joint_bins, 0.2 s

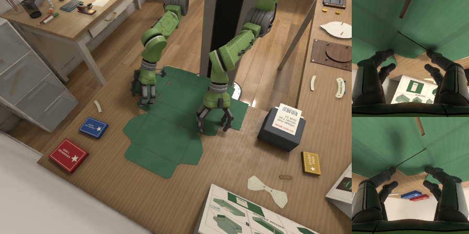R joints -10 -4 28 77 140 89 107, 590 -169 828, 47 -16 -87, 51 85 12, 60, tips 19 -38 146, 18 38 146, -18 38 146, -18 -38 146. L joints -10 3 15 84 139 91 106, 593 166 829, 47 15 -87, -51 85 -13, 68, tips 18 42 146, 18 -42 147, -18 -42 147, -18 42 147. Torso joints 748. Base. Camera 946 219 1463, -45 -27 -85, -44 90 -6

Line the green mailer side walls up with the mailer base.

127 117 131 138 126 131 128 125 128 128 128 128 128 128 128 128 128 128 128 128 127 117 131 138 126 132 127 143 128 128 128 128 128 128 128 128 128 128 128 128 128 128 128 128
